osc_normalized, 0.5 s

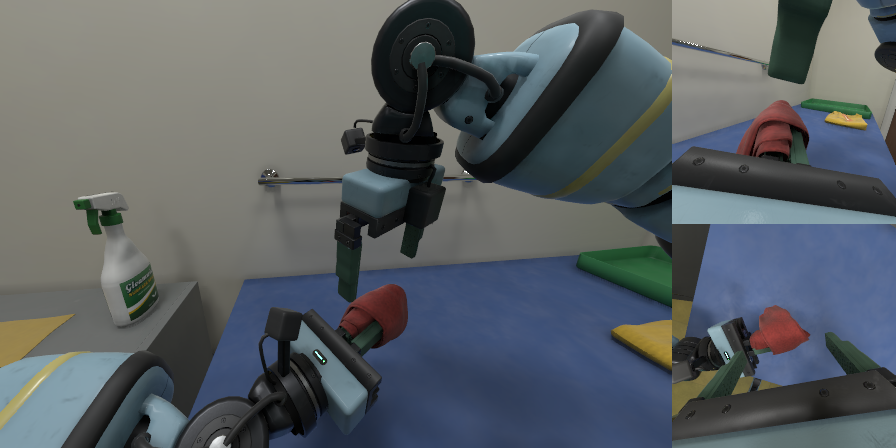R 521 -106 234, 20 1 -98, 56 -82 11, 110. L 523 -111 158, 56 -82 13, -80 -57 -17, 5. Base. Head -8 18. Camera 266 -13 375, 94 -13 -31, -14 -99 0

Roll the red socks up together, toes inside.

[-0.008, 0.031, -0.101, -0.015, -0.011, -0.001, -1.00, -0.002, -0.002, -0.001, 0.006, 0.011, -0.001, 0.88, 0.000, 0.000, 0.000, 0.000, 0.000]
